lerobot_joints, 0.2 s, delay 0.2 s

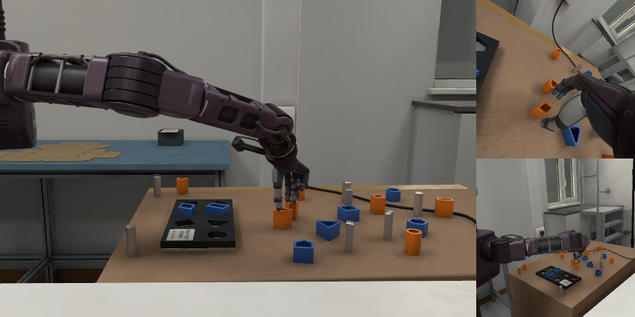R joints 89 52 -106 66 117 -41 -35, 606 -296 63, 0 0 -100, 81 58 0, 49, tips 12 9 105, 20 70 105, 5 70 105, -8 34 55, -18 33 50. Torso joints 682. Base. Camera 158 -1057 321, 40 90 -19, 91 -40 1
{"j1.pos": 88.6, "j2.pos": 52.1, "j3.pos": -106.4, "j4.pos": 65.8, "j5.pos": 117.3, "j6.pos": -40.5, "j7.pos": -34.7, "grip.pos": 60, "thumb_x.pos": 12.3, "thumb_y.pos": 8.6, "thumb_z.pos": 105.0, "index_x.pos": 20.3, "index_y.pos": 69.8, "index_z.pos": 105.4, "middle_x.pos": 4.9, "middle_y.pos": 69.7, "middle_z.pos": 105.4, "ring_x.pos": -8.2, "ring_y.pos": 33.7, "ring_z.pos": 55.4, "little_x.pos": -18.1, "little_y.pos": 32.8, "little_z.pos": 49.9, "t1.pos": 681.8, "forward.pos": 0.0, "left.pos": 0.0, "turn_left.pos": 0.0}

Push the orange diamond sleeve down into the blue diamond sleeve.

{"j1.pos": 85.5, "j2.pos": 51.2, "j3.pos": -105.4, "j4.pos": 64.2, "j5.pos": 117.8, "j6.pos": -39.0, "j7.pos": -36.3, "grip.pos": 44, "thumb_x.pos": 12.4, "thumb_y.pos": 14.5, "thumb_z.pos": 105.0, "index_x.pos": 20.3, "index_y.pos": 61.1, "index_z.pos": 105.4, "middle_x.pos": 4.9, "middle_y.pos": 61.1, "middle_z.pos": 105.4, "ring_x.pos": -8.2, "ring_y.pos": 33.7, "ring_z.pos": 55.5, "little_x.pos": -18.3, "little_y.pos": 33.0, "little_z.pos": 49.3, "t1.pos": 681.9, "forward.pos": 0.0, "left.pos": 0.0, "turn_left.pos": 0.0}
